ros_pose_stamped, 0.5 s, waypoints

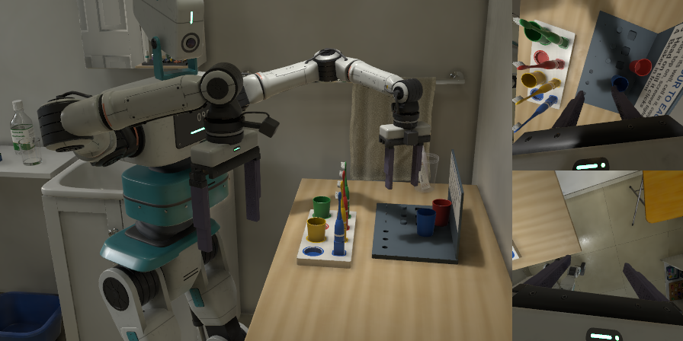R 497 -353 345, 0 0 -100, 0 -100 0, 128. L 513 393 177, -1 -1 -100, 65 76 -1, 66. Base. Camera 1112 -1115 816, -55 76 -35, 82 58 -4
right_pose: {position: {x: 0.4974, y: -0.3526, z: 0.3447}, orientation: {x: -1.000, y: 0.000, z: 0.000, w: 0.000}}
right_gripper: {position: 0.1280}
left_pose: {position: {x: 0.5129, y: 0.3931, z: 0.1772}, orientation: {x: -0.344, y: -0.939, z: 0.005, w: 0.004}}
left_gripper: {position: 0.0660}
base: {forward: 0.0000, left: 0.0000, turn_left: 0.000}

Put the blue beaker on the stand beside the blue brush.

right_pose: {position: {x: 0.4975, y: -0.3526, z: 0.3445}, orientation: {x: -1.000, y: 0.000, z: 0.000, w: 0.000}}
left_pose: {position: {x: 0.5676, y: 0.4377, z: 0.1300}, orientation: {x: -0.050, y: -0.999, z: -0.002, w: -0.001}}
